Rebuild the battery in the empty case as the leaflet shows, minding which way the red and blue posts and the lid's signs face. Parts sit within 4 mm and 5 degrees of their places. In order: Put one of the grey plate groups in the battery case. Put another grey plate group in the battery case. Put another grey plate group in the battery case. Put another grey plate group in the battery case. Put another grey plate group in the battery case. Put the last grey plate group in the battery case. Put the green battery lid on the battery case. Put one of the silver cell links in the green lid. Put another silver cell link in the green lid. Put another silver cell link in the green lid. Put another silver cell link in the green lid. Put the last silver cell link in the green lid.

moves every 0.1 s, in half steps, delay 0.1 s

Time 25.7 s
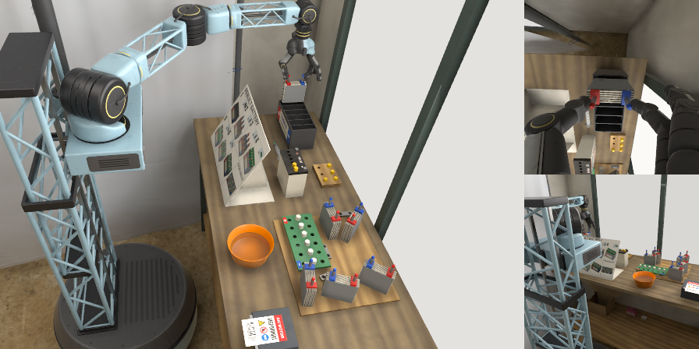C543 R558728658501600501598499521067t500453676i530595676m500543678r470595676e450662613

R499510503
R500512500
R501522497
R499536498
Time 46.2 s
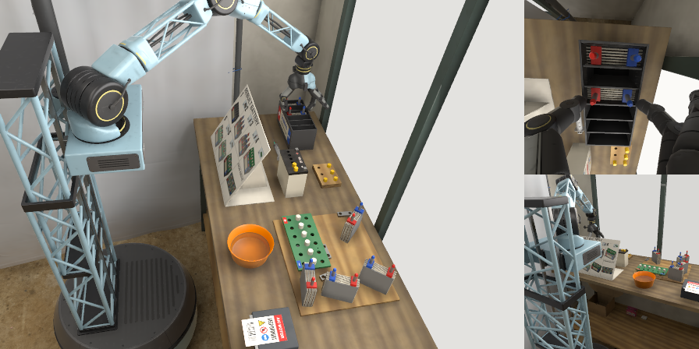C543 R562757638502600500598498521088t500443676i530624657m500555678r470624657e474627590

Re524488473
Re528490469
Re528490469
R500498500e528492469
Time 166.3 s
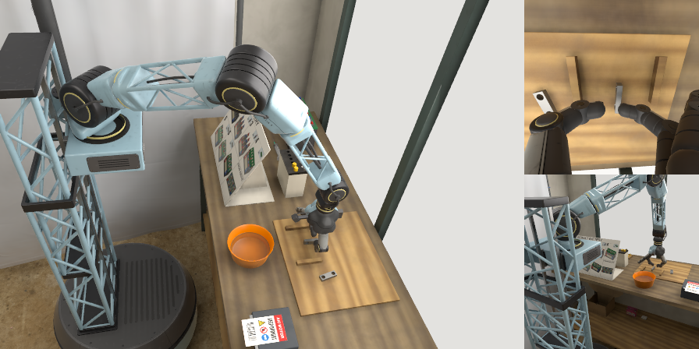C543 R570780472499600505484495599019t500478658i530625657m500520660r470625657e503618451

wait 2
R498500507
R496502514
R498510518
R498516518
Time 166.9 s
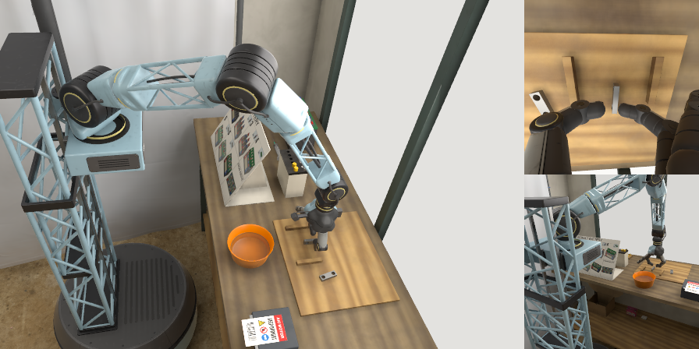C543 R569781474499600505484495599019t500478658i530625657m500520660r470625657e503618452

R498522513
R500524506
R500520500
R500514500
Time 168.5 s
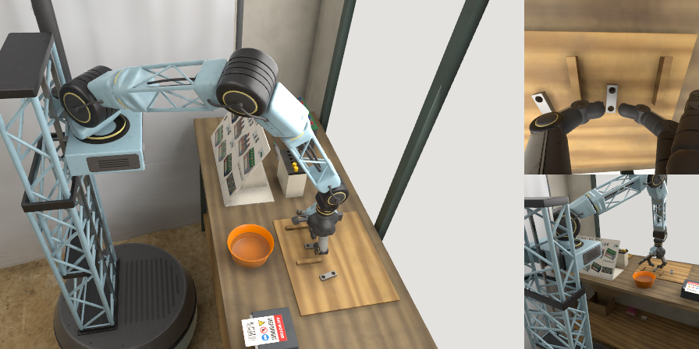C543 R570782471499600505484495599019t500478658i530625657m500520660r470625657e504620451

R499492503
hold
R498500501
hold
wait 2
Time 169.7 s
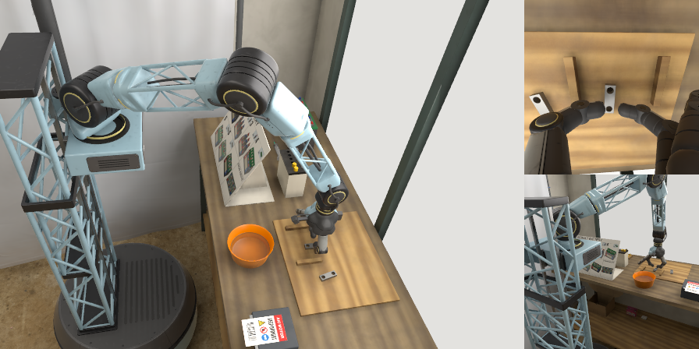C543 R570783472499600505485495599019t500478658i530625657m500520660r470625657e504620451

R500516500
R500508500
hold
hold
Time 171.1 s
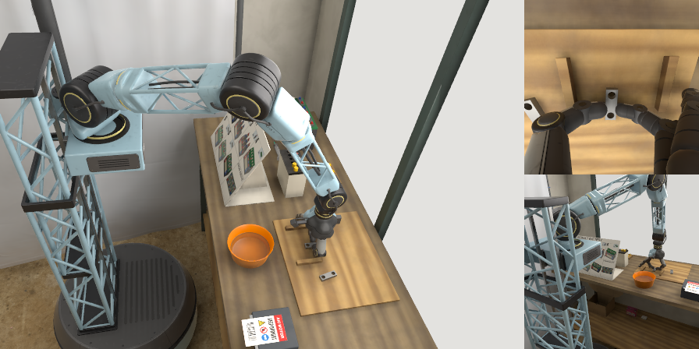C543 R570787472499600505486495599012t500481658i530616664m500516660r470616664e506623452

Ri500492505r500492505
R500492500i500492505r500492505
R500478500
R499454509500502500500i500494503r500494503
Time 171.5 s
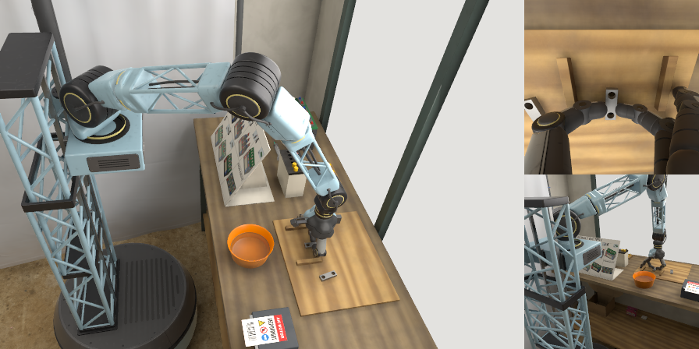C543 R570786472499600505486495599011t500481658i530606671m500516660r470606670e505623452

R498428524500506500500
R495408542500510500500i500496502r500496502
R492398558498516501500
R492396568499518503500
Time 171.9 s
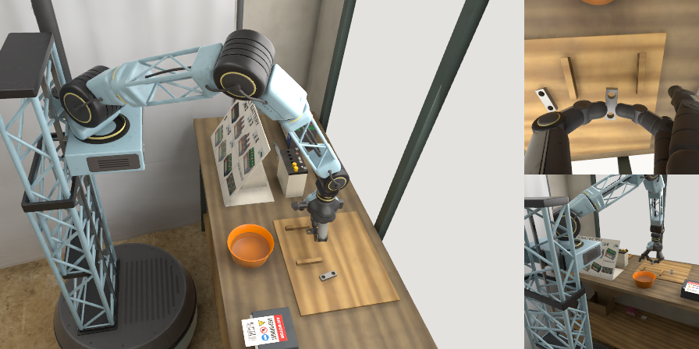C543 R569770478500600505491495599011t500481658i530601673m500516660r470601673e501612455

R493396572501518502500
R492410577501518502500
R490430584499520503500
R491454598499524503500
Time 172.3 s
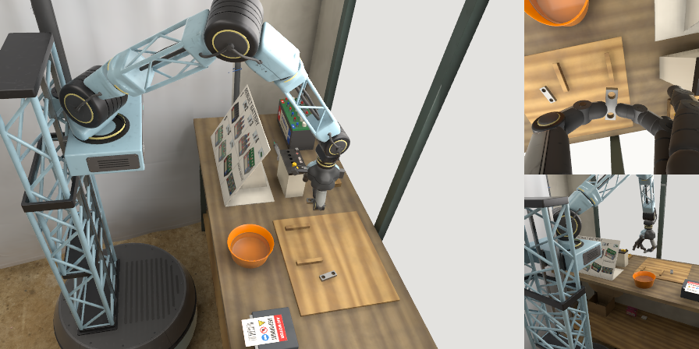C543 R567750494500600505505495600011t500481658i530601673m500516660r470601673e495595466

R489474611500528500500e499476572
R487488618500530500500
R487494623501532502500
R487498629501532502500
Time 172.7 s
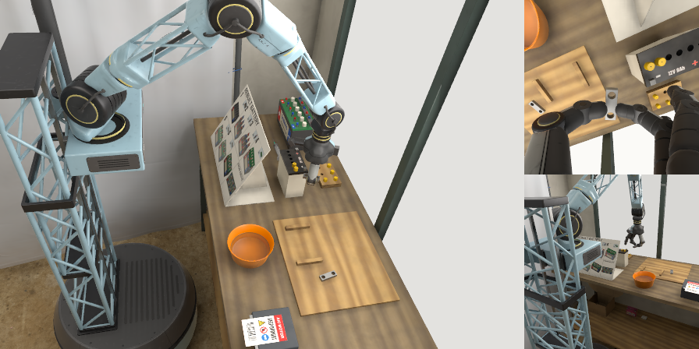C543 R565745517501600504526496597011t500481658i530600674m500516660r470601673e494589482

R485498630500532500500
R484498628498532501500
R487498629500532500500
R487500629499532498500
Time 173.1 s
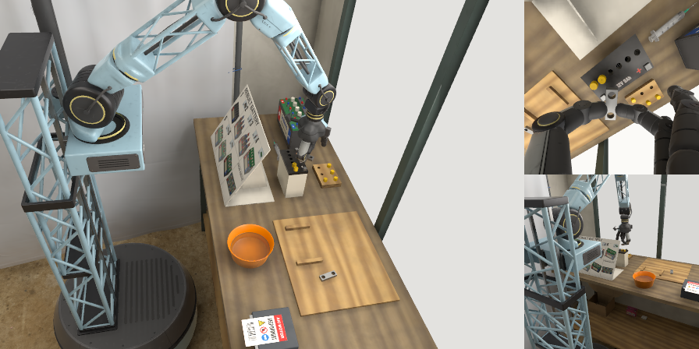C543 R562745545501600503548497588011t500481658i530600674m500516660r470601673e495588503

R486500627499532498500
R485500630500532500500
R487500629500532500500
R488502627499532498500
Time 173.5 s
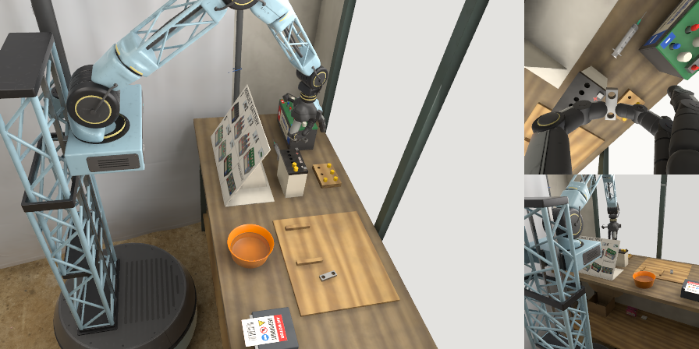C543 R560745572502600503568497574011t500481658i530600674m500516660r470601673e493590524

R484502628501532497500
R484504628502532499500
R488506627500532500500
R486508627499532498500
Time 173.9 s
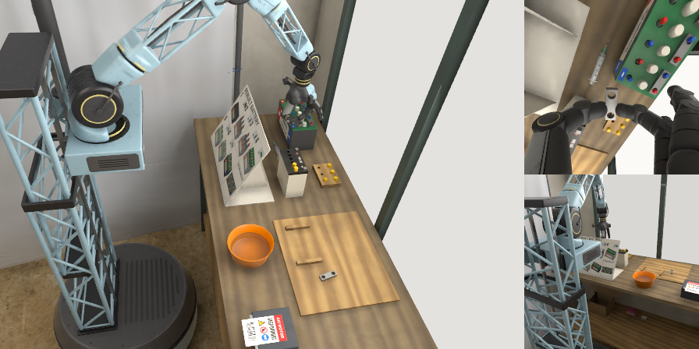C543 R557746599503600502583496555011t500481658i530600674m500516660r470601673e490595544

R485506630501530497500
R486506625501530497500
R487508618501530497500
R489514603501526497500
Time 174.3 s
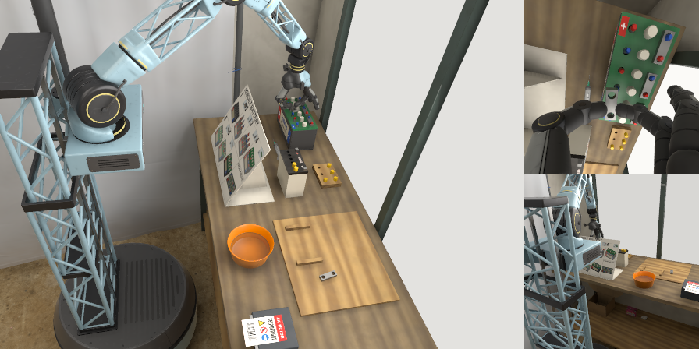C543 R554747626504600501594496534011t500481658i530600674m500516660r470601673e485604563

R492518581502520499500
R496522550502514499500
R498522524
R498516507
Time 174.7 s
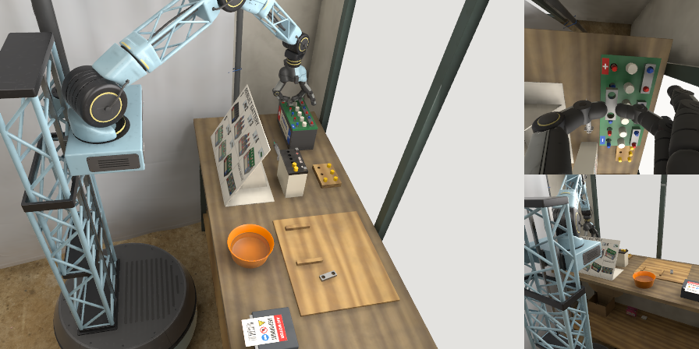C543 R553752641504600501598496521011t500481658i530600674m500516660r470601673e482614575

hold
hold
hold
hold
hold
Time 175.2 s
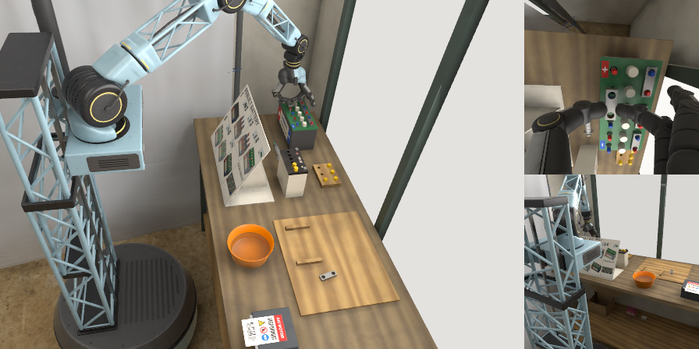C543 R552753642505600501598495522011t500481658i530600674m500516660r470601673e482615576

hold
R500500500500502500500
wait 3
R502500499500502500500
R504502499
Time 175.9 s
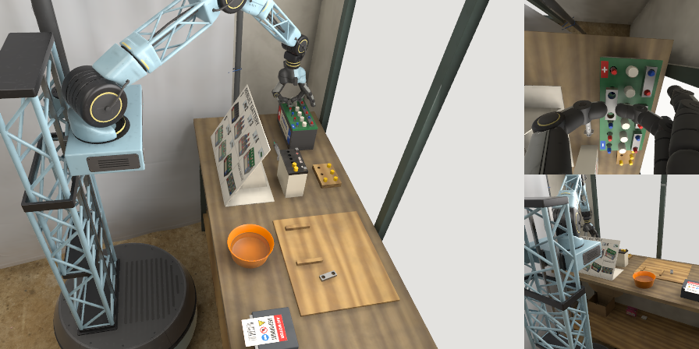C543 R552753642505600501598495521011t500481658i530600674m500516660r470601673e482615576

R504506499500502500500
R502510499500502500500
R500514500
R500516500
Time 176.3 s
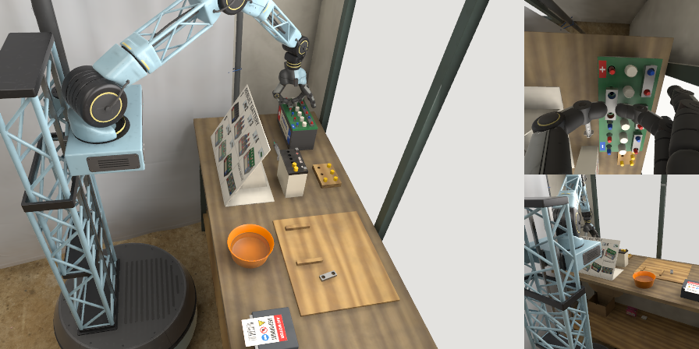C543 R553755642505600501598495519011t500481658i530600674m500516660r470601673e483617576

R500514500
R500512500
R500508500
R500508500m500497499
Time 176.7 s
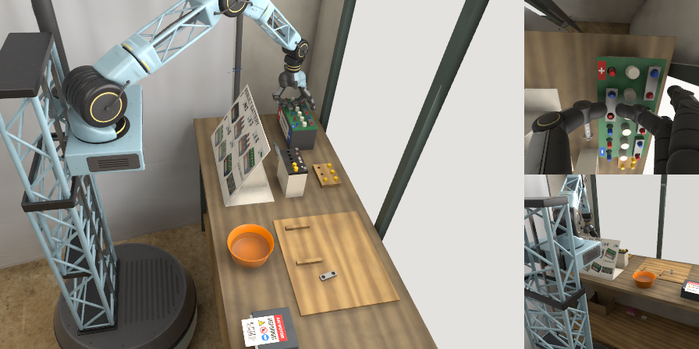C543 R553758642505600501598495519011t500481658i530600674m500516660r470601673e483619577

Rt500501500m500499500
Rt500499500m500501500
hold
R499498498t500498500m500501500
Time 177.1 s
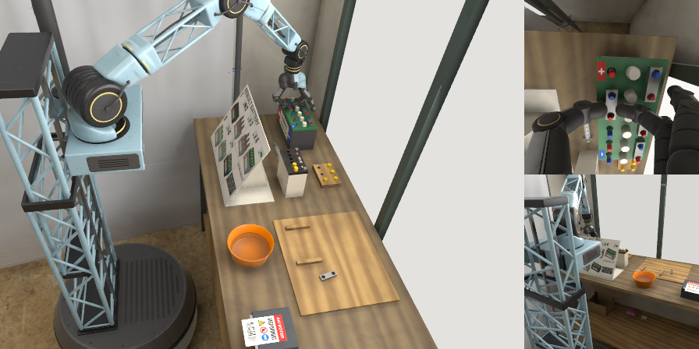C543 R553759642505600501598495519012t500481658i530600674m500516660r470601673e483620577

Ri500510494m500502500r500510494
Ri500516490r500516490
Ri500516489r500516489
Ri500513491r500513491
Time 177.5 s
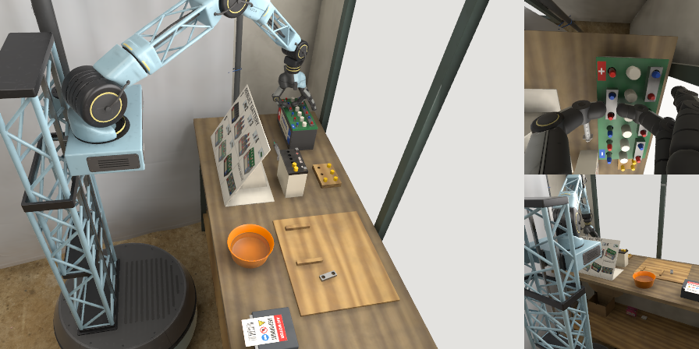C543 R553759642505600501598495519015t500479658i530609669m500518660r470609669e483619577

Ri500510493r500510493
Ri500506495r500506495
R500498500
R499486498i500503497r500503497
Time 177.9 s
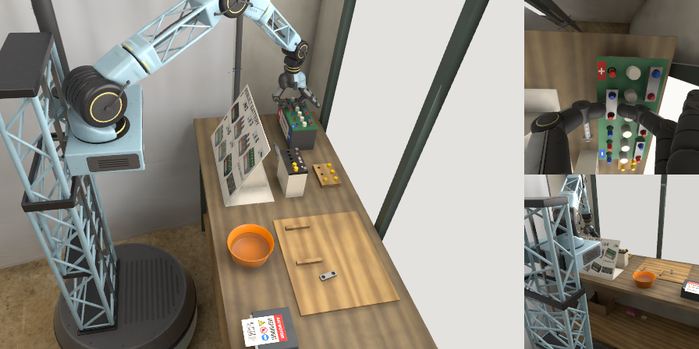C543 R553759642505600501598495519015t500479658i530623659m500518660r470623659e483619577

R499474492500502500500t500498500i500503497m500502500
R503464472500506500500
R508462449500510500500
R514468417501516502500i500503497r500504496
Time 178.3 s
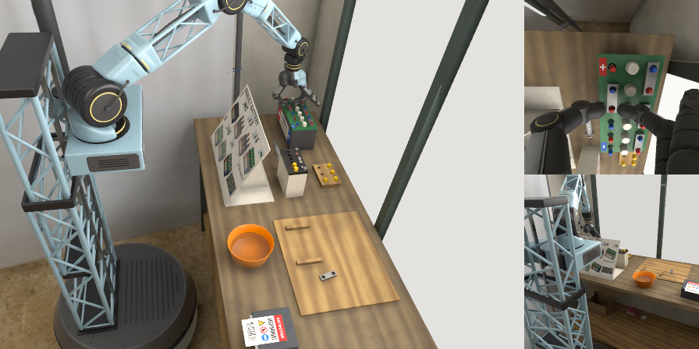C543 R553754639505600501598495517018t500478658i530620661m500519660r470622660e482615575

R516480391501520502500
R517488376500524500500i500503497
R516492372498524501500i500503497r500503497
R516492372499524503500i500503497e515460438
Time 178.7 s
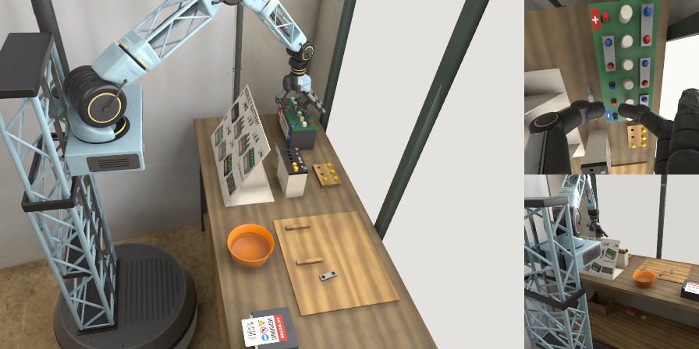C543 R556749618505600501600495503019t500478658i530619662m500520660r470622660e483604565

R518492371499524503500i500503497r500503497e516464435
R519492369498526501500
R516492372498524501500
R516494374500524500500r500503497
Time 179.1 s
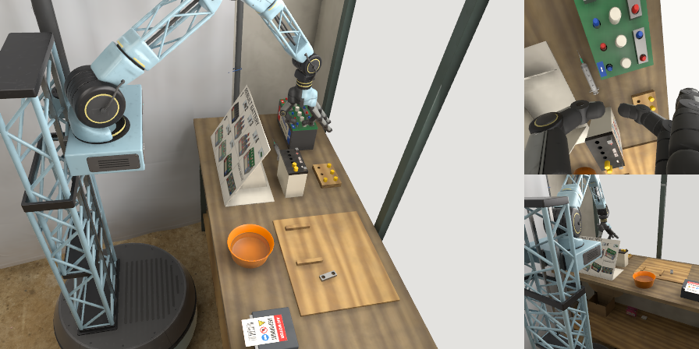C543 R560748591504600500599496485019t500478658i530616664m500520660r470621660e486596552

R519496371501524502500i500506495
R519496371499524503500
R518498372498524501500r500503497
R516500372498526501500i500505496
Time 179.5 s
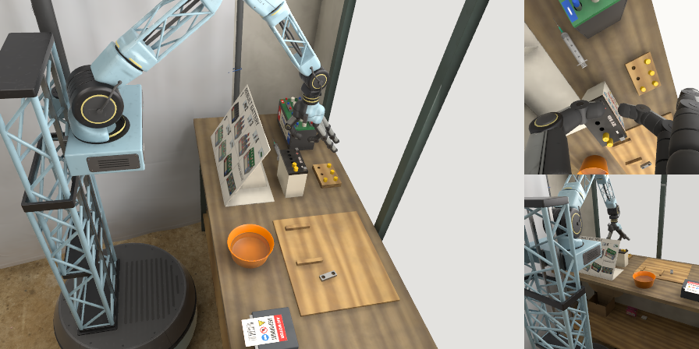C543 R564747564504600499595496468019t500478658i530617663m500520660r470620661e489591540

R517500370498526501500i500505496r500503497
R518500372500524500500i500505496r500503497
R518506373500524500500i500504496r500503497
R518514373500524500500r500507494
